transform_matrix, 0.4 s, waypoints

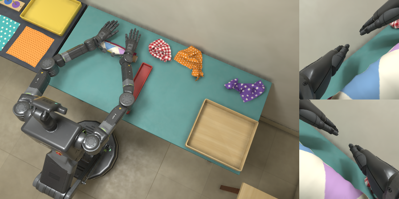R 823 -72 30, 51 11 -86, 83 19 52, 30, tips 56 104 75, 27 143 97, 4 154 102, -17 145 98, -40 122 85. L 823 90 28, 50 -11 -86, -84 17 -51, 29, tips 56 -104 74, 27 -143 97, 4 -153 102, -18 -145 98, -39 -123 86. Base. Camera 71 -559 1626, 25 11 -96, 43 -90 1
right matrix: -0.220 0.834 0.506 0.823 0.976 0.190 0.110 -0.072 -0.004 0.518 -0.856 0.030; gripper: 0.030; thumb: 0.056 0.104 0.075; index: 0.027 0.143 0.097; middle: 0.004 0.154 0.102; ring: -0.017 0.145 0.098; little: -0.040 0.122 0.085
left matrix: -0.200 -0.843 0.499 0.823 -0.980 0.169 -0.107 0.090 0.006 -0.510 -0.860 0.028; gripper: 0.029; thumb: 0.056 -0.104 0.074; index: 0.027 -0.143 0.097; middle: 0.004 -0.153 0.102; ring: -0.018 -0.145 0.098; little: -0.039 -0.123 0.086
base: 0.000 0.000 0.000

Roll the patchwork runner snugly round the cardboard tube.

right matrix: -0.185 0.841 0.508 0.794 0.983 0.161 0.092 -0.090 -0.004 0.517 -0.856 0.040; middle: 0.004 0.153 0.102; ring: -0.018 0.145 0.098
left matrix: -0.165 -0.849 0.501 0.794 -0.986 0.138 -0.091 0.106 0.008 -0.509 -0.861 0.041; index: 0.027 -0.144 0.096; ring: -0.018 -0.144 0.098; little: -0.039 -0.122 0.086
